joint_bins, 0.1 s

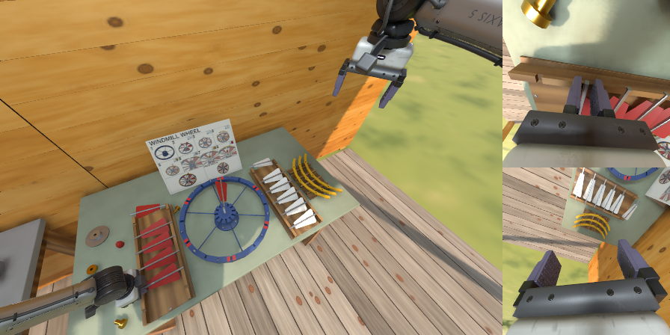R joints 128 30 -123 64 -57 96 -121, 616 -286 605, 0 0 -100, 55 83 -1, 94. L joints 61 71 -116 111 54 -47 -8, 306 403 43, 0 0 -100, 91 41 0, 18. Torso joints 484. Base. Head -3 52. Camera 235 -4 821, 62 -4 -78, -6 -100 0

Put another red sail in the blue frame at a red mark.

128 128 128 128 128 128 128 255 128 128 128 128 128 128 128 0 128 128 128 128 128 128
